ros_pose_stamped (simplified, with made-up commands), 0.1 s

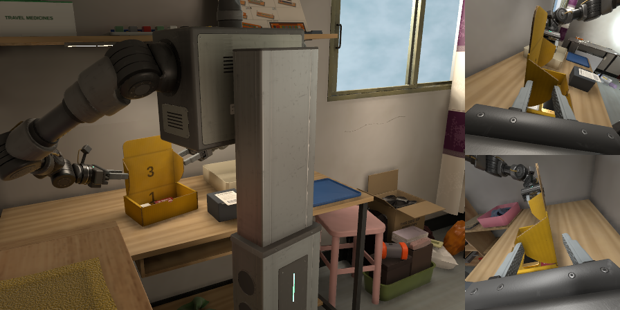R 552 -127 171, 0 97 -26, 100 0 1, 74. L 535 133 171, 5 -96 -26, -100 -6 0, 38. Base. Camera -725 619 593, 75 -60 -27, -63 -78 -3
right_pose: {position: {x: 0.5519, y: -0.1274, z: 0.1706}, orientation: {x: -0.560, y: -0.562, z: -0.433, w: 0.428}}
right_gripper: {position: 0.0738}
left_pose: {position: {x: 0.5354, y: 0.1329, z: 0.1707}, orientation: {x: 0.576, y: -0.545, z: 0.443, w: 0.418}}
left_gripper: {position: 0.0379}
base: {forward: 0.0000, left: 0.0000, turn_left: 0.000}

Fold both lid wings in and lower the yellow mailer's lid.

right_pose: {position: {x: 0.5528, y: -0.1108, z: 0.1699}, orientation: {x: -0.568, y: -0.567, z: -0.426, w: 0.418}}
right_gripper: {position: 0.0697}
left_pose: {position: {x: 0.5361, y: 0.1201, z: 0.1707}, orientation: {x: 0.579, y: -0.540, z: 0.450, w: 0.412}}
